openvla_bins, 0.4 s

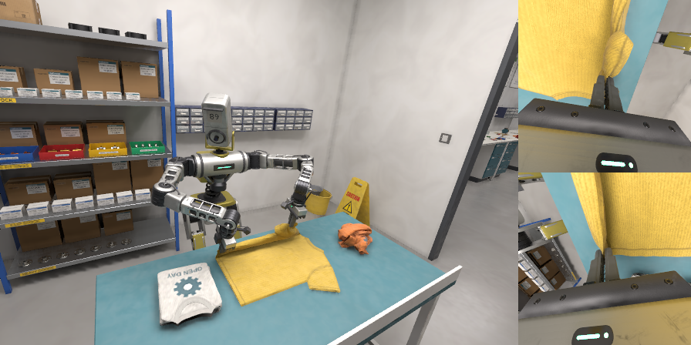R -162 334 1101, -26 74 62, 42 67 -62, 4. L 153 248 1222, -18 87 46, -39 -49 78, 4. Base. Camera 1555, 8 -94 -34

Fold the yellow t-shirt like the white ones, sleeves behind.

132 136 122 143 126 136 14 142 158 107 132 146 141 13 128 128 128
